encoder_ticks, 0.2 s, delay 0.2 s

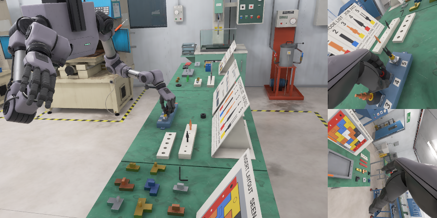R joints 25 32 122 -7 -104 -1, 482 -506 443, 3 -57 -82, 96 -23 19, 96, tips 15 -12 123, 26 105 124, 5 106 125, -16 106 122, -40 102 103. L joints -27 29 117 29 -51 -3, 342 353 64, -1 -1 -100, -96 27 1, 30, tips 16 -26 124, 23 -71 125, 5 -70 125, -11 -40 63, -27 -38 57. Torso joints 613. Base. Camera 1120 -871 666, -51 78 -38, 85 53 -6
2333,2414,3436,1974,868,2032,96,15,-12,123,26,105,124,5,106,125,-16,106,122,-40,102,103,1741,2382,3382,2373,1471,2008,30,16,-26,124,23,-71,125,5,-70,125,-11,-40,63,-27,-38,57,613,0,0,2048

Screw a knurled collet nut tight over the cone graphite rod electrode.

2333,2411,3436,1971,867,2031,96,15,-12,123,26,105,124,5,106,125,-16,106,122,-40,102,103,1773,2158,3360,1924,1380,2439,24,15,-29,124,23,-66,125,5,-68,125,-11,-40,67,-27,-38,60,613,0,0,2048
